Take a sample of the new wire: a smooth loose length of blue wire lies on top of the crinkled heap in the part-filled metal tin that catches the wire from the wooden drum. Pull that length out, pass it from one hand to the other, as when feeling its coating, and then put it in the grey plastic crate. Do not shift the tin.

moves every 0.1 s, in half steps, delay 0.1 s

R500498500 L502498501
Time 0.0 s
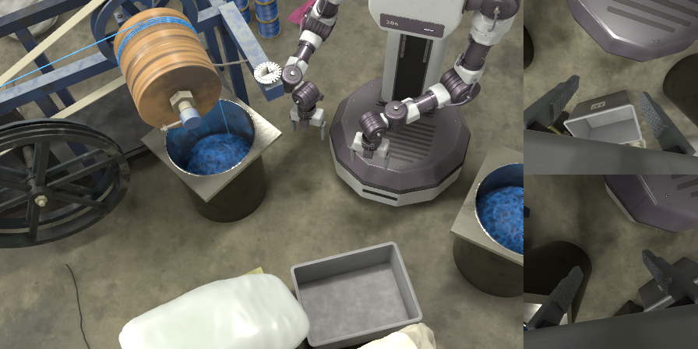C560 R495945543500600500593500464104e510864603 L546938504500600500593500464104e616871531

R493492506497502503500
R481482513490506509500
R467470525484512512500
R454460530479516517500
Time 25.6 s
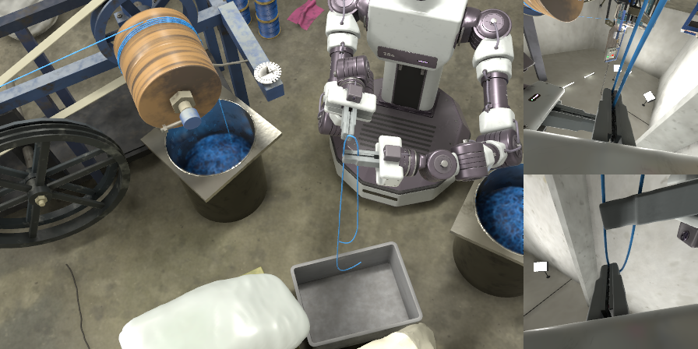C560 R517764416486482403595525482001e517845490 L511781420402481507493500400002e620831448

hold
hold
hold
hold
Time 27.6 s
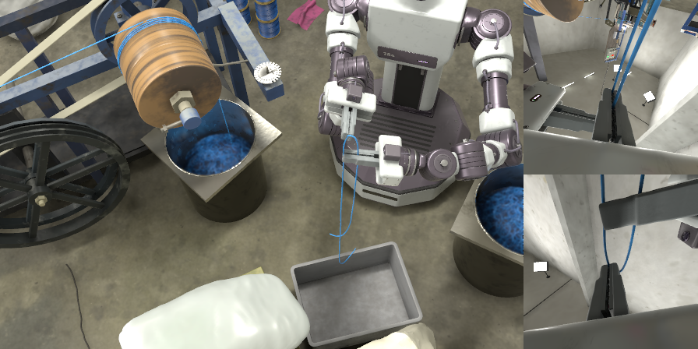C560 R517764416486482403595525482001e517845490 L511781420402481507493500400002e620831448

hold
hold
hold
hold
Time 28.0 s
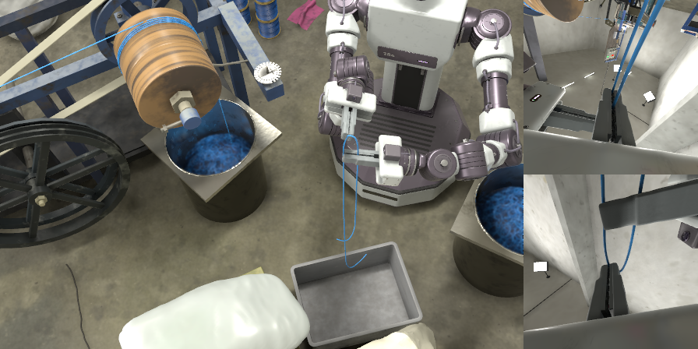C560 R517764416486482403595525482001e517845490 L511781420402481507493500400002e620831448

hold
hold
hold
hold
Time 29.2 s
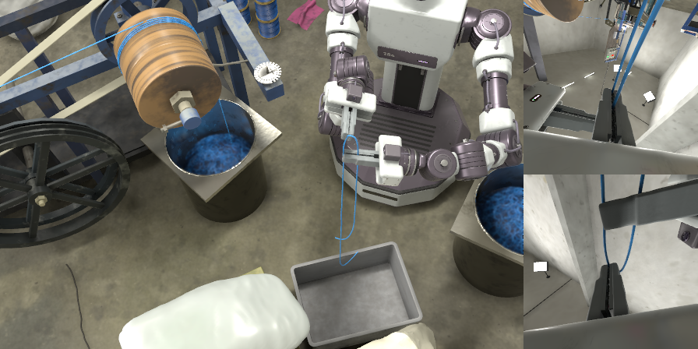C560 R517764416486482403595525482001e517845490 L511781420402481507493500400002e620831448

hold
R500498504500500500529
hold
hold
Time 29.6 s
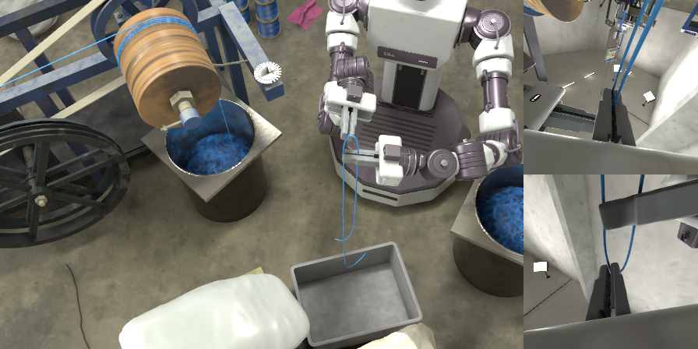C560 R517764416486482403595525482005e517845490 L511781420402481507493500400002e620831448

hold
hold
hold
R501500512 L499496497
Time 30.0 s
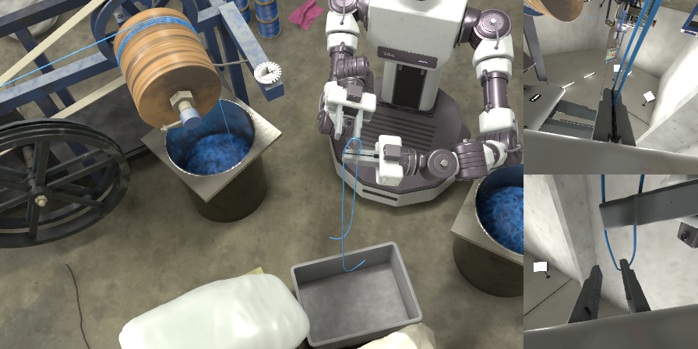C560 R517764417486482403595525482030e517845490 L511781420402480507493500400002e620832448

R502502529 L499494488
R505504553 L496494479
R511506573 L499496469
R509510568 L512502459499498493500
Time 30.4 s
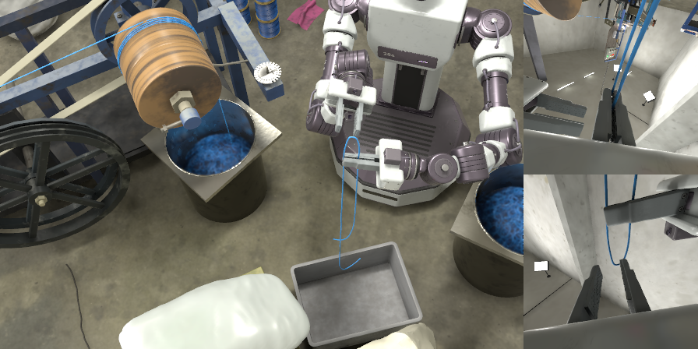C560 R519765426486482403595525482030e500841493 L511781415402480507492500400002e619828448

R504510541 L536516459498494486500
L551524464499492482500
R508500501 L550524472500492485500
R503498499 L531514485500496491500
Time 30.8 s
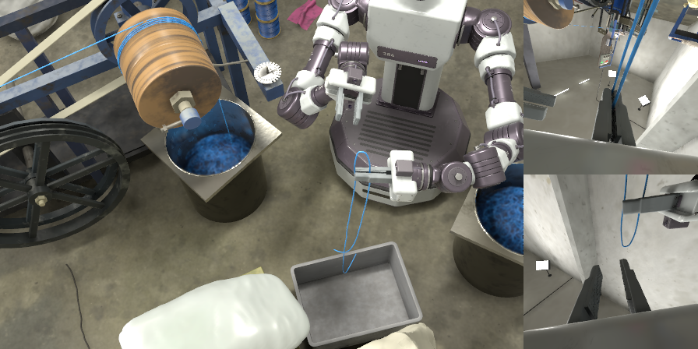C560 R519766430486482403595525482030e491837496 L520785407400491503497500400002e625822447

L512506497500498496500
hold
R501498503 L498498504
hold
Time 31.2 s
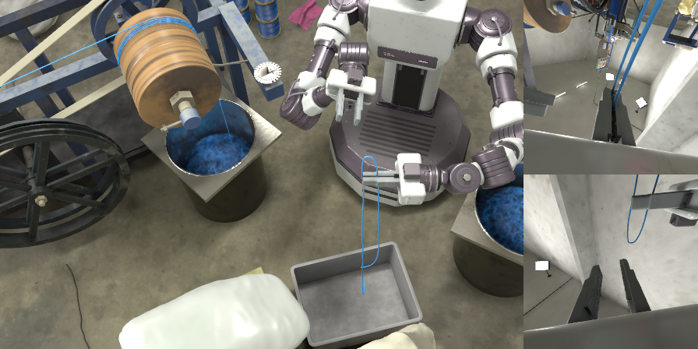C560 R519766430486482403595525482030e492838496 L521786406400493502498500400002e627822447

hold
hold
hold
hold
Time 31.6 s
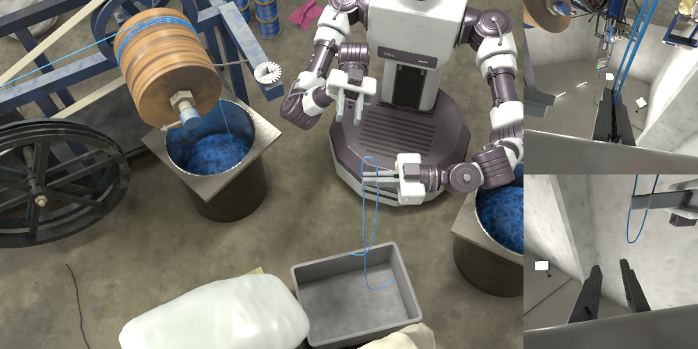C560 R519766430486482403595525482030e492838496 L521786406400493502498500400002e627822447

hold
hold
hold
hold
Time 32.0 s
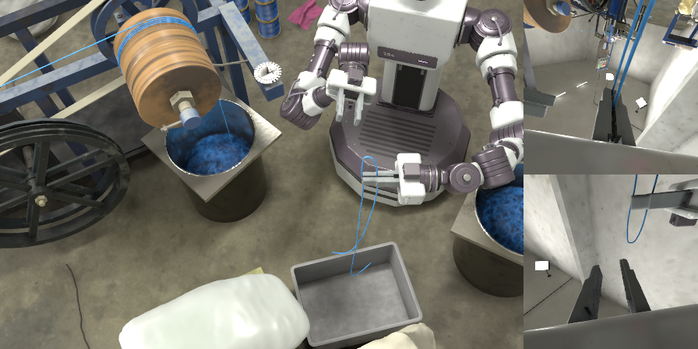C560 R519766430486482403595525482030e492838496 L521786406400493502498500400002e627822447

hold
hold
hold
hold
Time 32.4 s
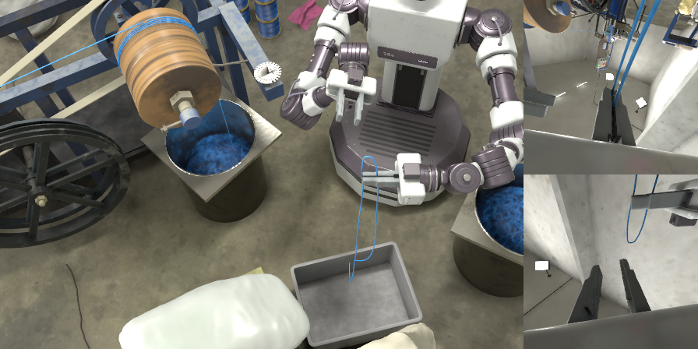C560 R519766430486482403595525482030e492838496 L521786406400493502498500400002e627822447

hold
hold
hold
hold
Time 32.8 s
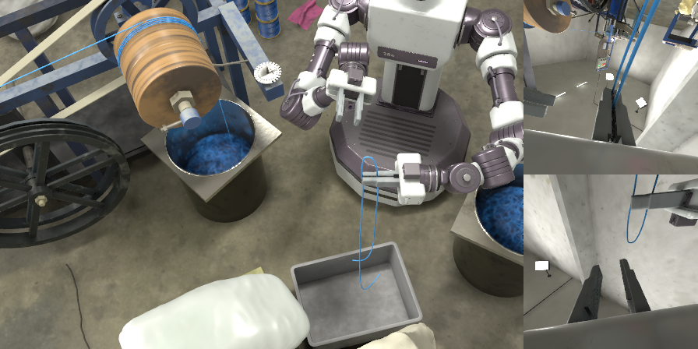C560 R519766430486482403595525482030e492838496 L521786406400493502498500400002e627822447

hold
hold
hold
hold
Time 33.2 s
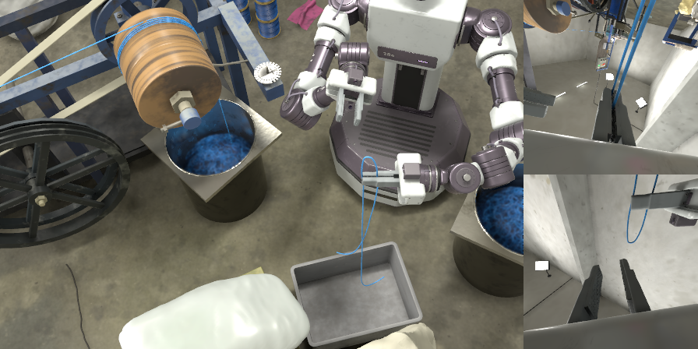C560 R519766430486482403595525482030e492838496 L521786406400493502498500400002e627822447

hold
hold
hold
hold
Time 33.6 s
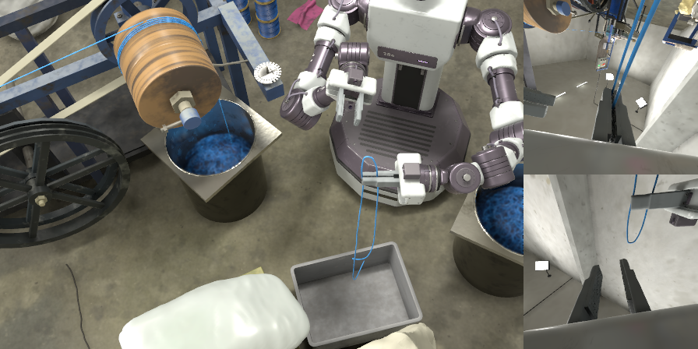C560 R519766430486482403595525482030e492838496 L521786406400493502498500400002e627822447

hold
hold
hold
hold
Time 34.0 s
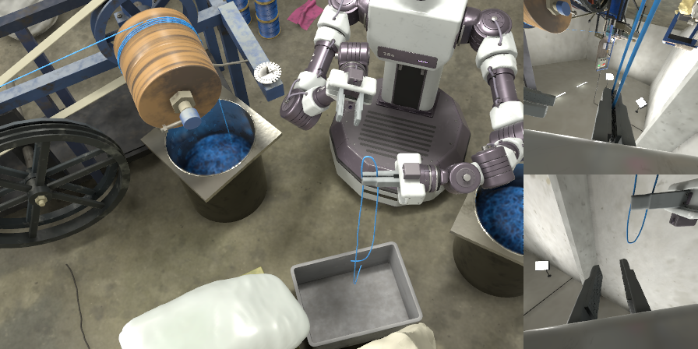C560 R519766430486482403595525482030e492838496 L521786406400493502498500400002e627822447

hold
hold
hold
hold
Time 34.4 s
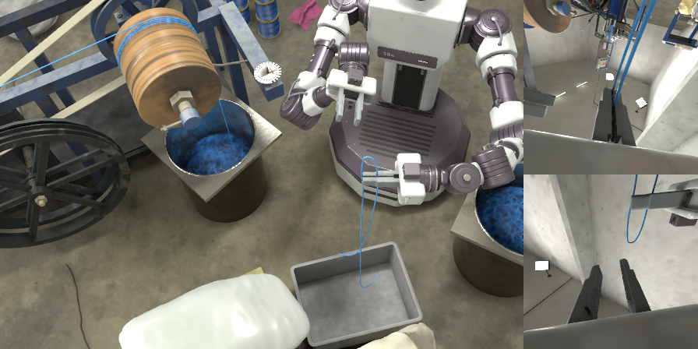C560 R519766430486482403595525482030e492838496 L521786406400493502498500400002e627822447

hold
hold
hold
hold
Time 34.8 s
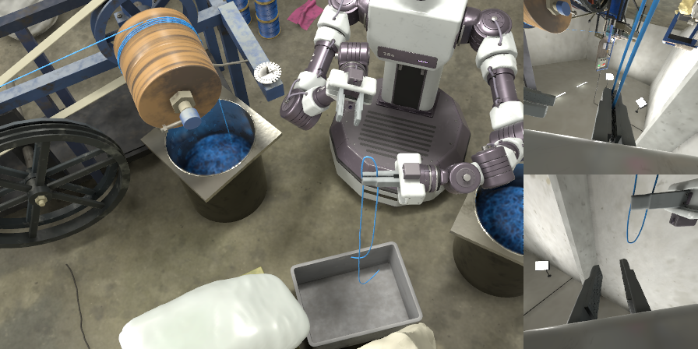C560 R519766430486482403595525482030e492838496 L521786406400493502498500400002e627822447

hold
hold
hold
hold
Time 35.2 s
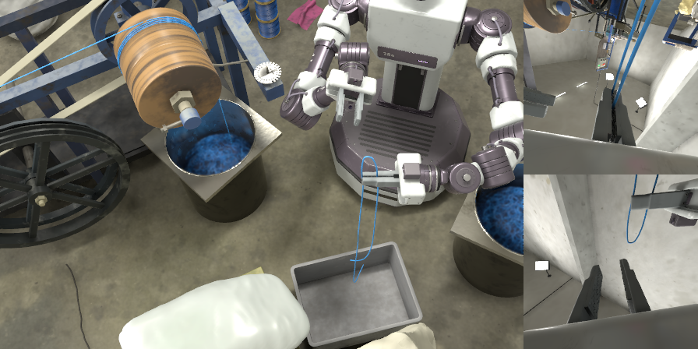C560 R519766430486482403595525482030e492838496 L521786406400493502498500400002e627822447

hold
hold
hold
hold
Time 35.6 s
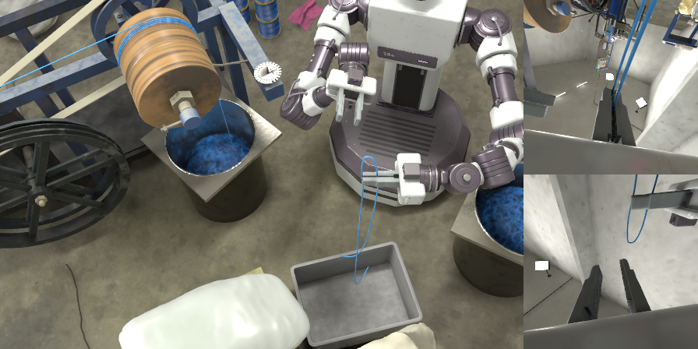C560 R519766430486482403595525482030e492838496 L521786406400493502498500400002e627822447

hold
hold
hold
hold
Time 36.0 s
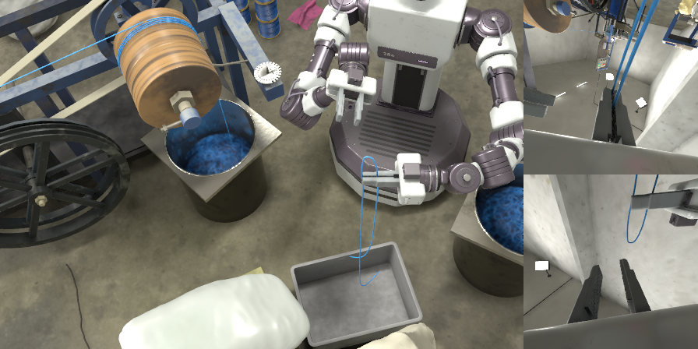C560 R519766430486482403595525482030e492838496 L521786406400493502498500400002e627822447

hold
hold
hold
hold
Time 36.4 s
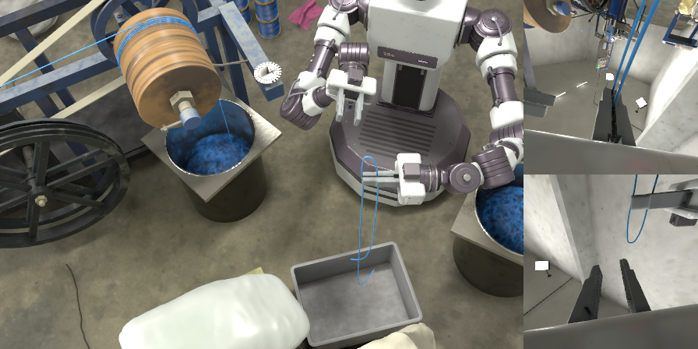C560 R519766430486482403595525482030e492838496 L521786406400493502498500400002e627822447

hold
hold
hold
hold
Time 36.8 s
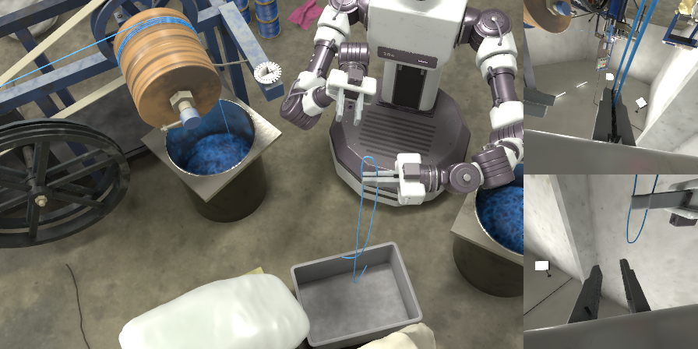C560 R519766430486482403595525482030e492838496 L521786406400493502498500400002e627822447

hold
hold
hold
hold
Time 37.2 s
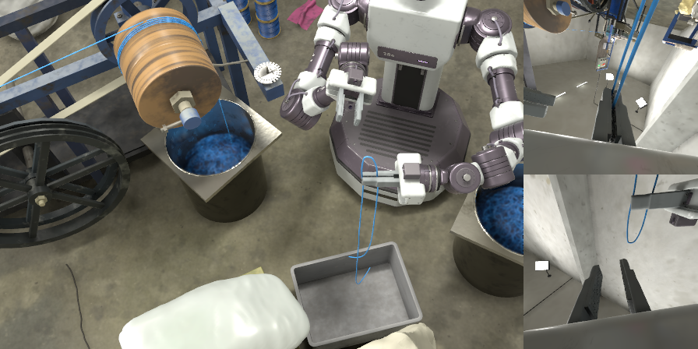C560 R519766430486482403595525482030e492838496 L521786406400493502498500400002e627822447

hold
hold
hold
hold
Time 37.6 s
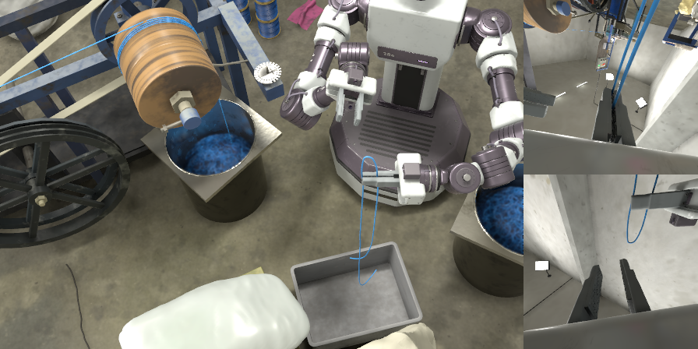C560 R519766430486482403595525482030e492838496 L521786406400493502498500400002e627822447

hold
hold
hold
hold
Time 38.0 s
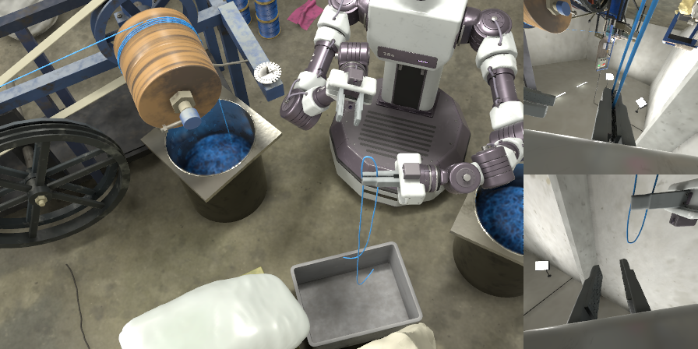C560 R519766430486482403595525482030e492838496 L521786406400493502498500400002e627822447

hold
hold
hold
hold
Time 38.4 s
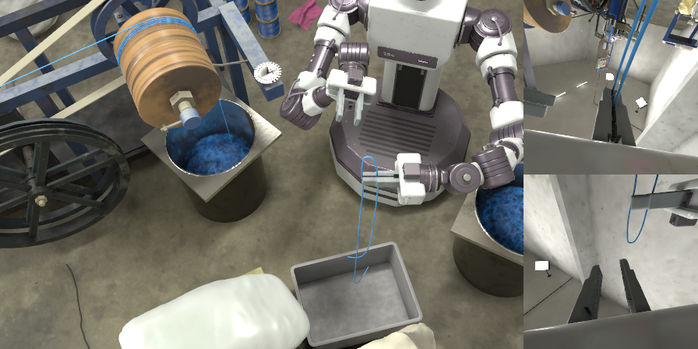C560 R519766430486482403595525482030e492838496 L521786406400493502498500400002e627822447

hold
hold
hold
hold
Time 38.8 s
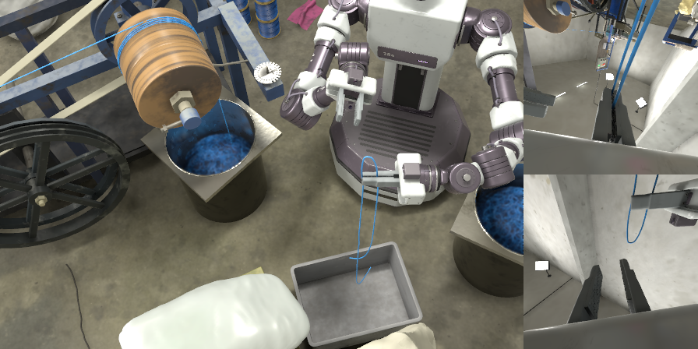C560 R519766430486482403595525482030e492838496 L521786406400493502498500400002e627822447

hold
hold
hold
hold
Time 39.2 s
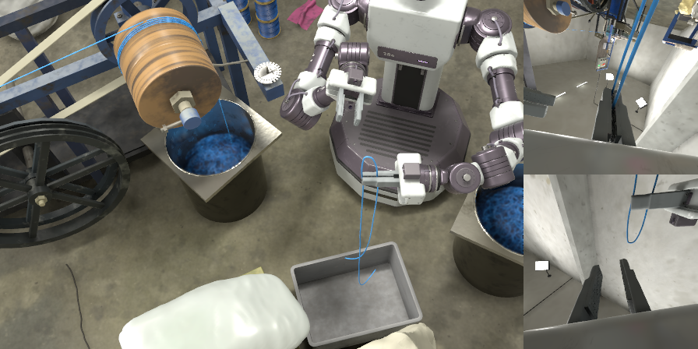C560 R519766430486482403595525482030e492838496 L521786406400493502498500400002e627822447

hold
hold
hold
hold
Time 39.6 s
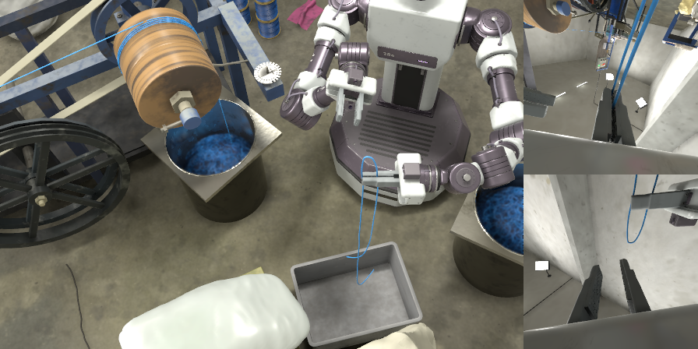C560 R519766430486482403595525482030e492838496 L521786406400493502498500400002e627822447

hold
hold
hold
hold
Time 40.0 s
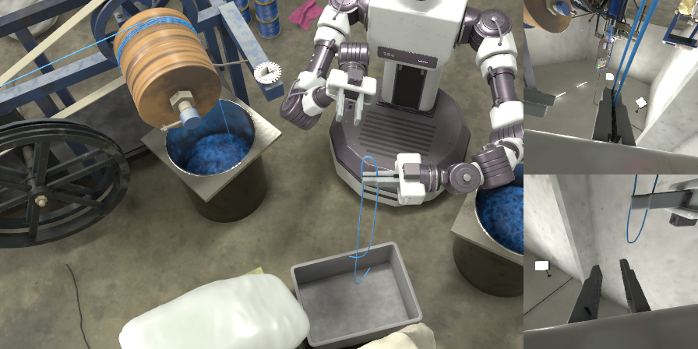C560 R519766430486482403595525482030e492838496 L521786406400493502498500400002e627822447

hold
hold
hold
hold
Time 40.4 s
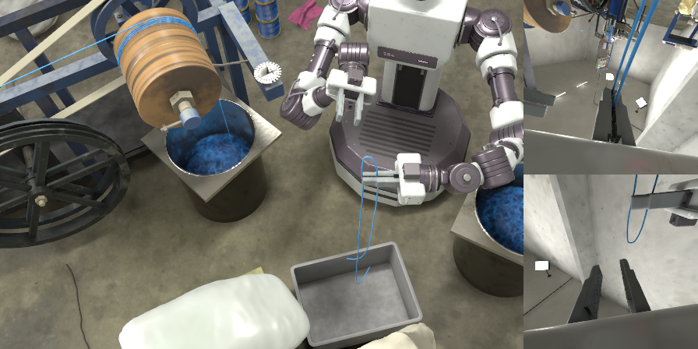C560 R519766430486482403595525482030e492838496 L521786406400493502498500400002e627822447

hold
hold
hold
hold
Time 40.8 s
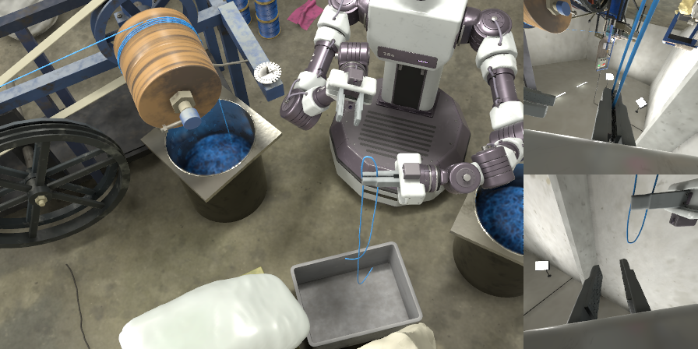C560 R519766430486482403595525482030e492838496 L521786406400493502498500400002e627822447

hold
hold
hold
hold
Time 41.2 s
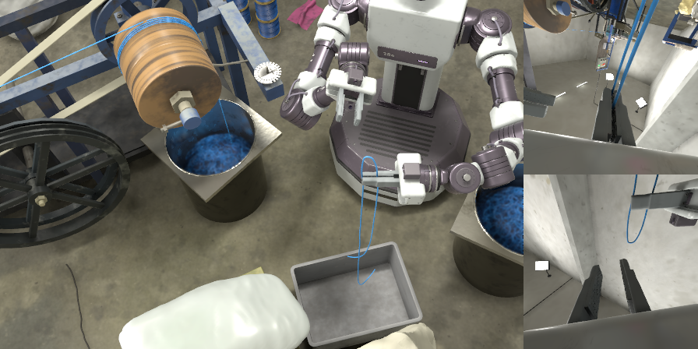C560 R519766430486482403595525482030e492838496 L521786406400493502498500400002e627822447

hold
hold
hold
hold
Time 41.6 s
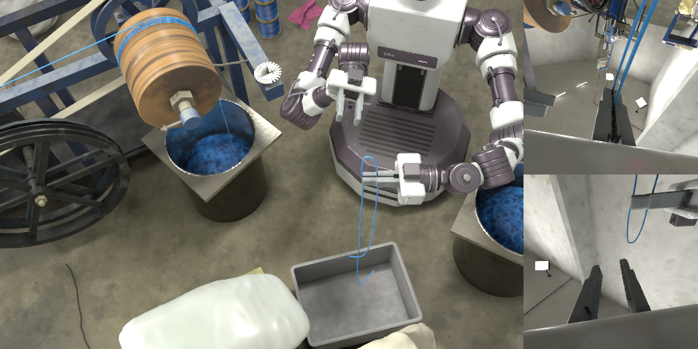C560 R519766430486482403595525482030e492838496 L521786406400493502498500400002e627822447

hold
hold
hold
hold
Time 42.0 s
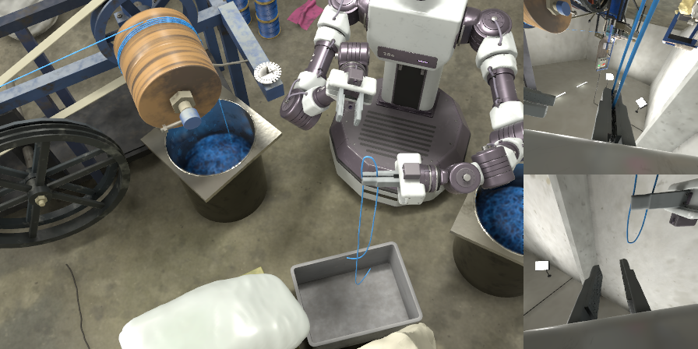C560 R519766430486482403595525482030e492838496 L521786406400493502498500400002e627822447

hold
hold
hold
hold
hold
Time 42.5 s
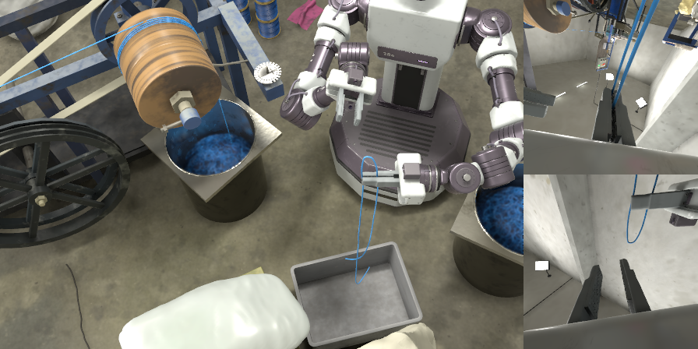C560 R519766430486482403595525482030e492838496 L521786406400493502498500400002e627822447

hold
hold
hold
hold
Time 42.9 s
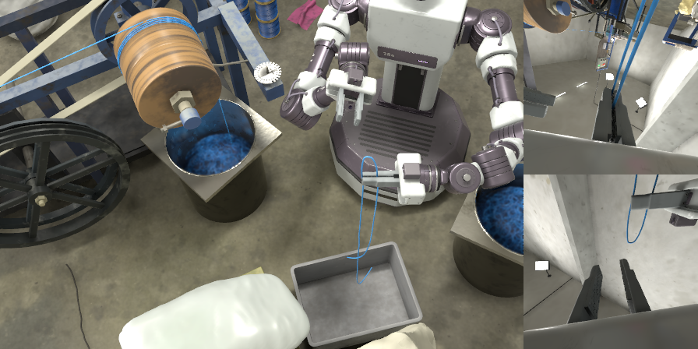C560 R519766430486482403595525482030e492838496 L521786406400493502498500400002e627822447

hold
hold
hold
hold
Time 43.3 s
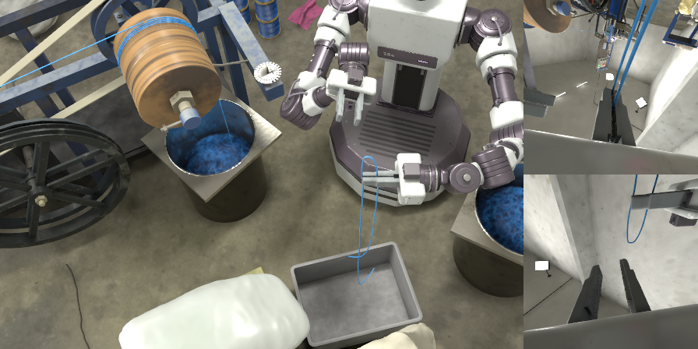C560 R519766430486482403595525482030e492838496 L521786406400493502498500400002e627822447

L497524501500500496500
L495552498500500491500
L492578494499500487500
L492590494498500484500
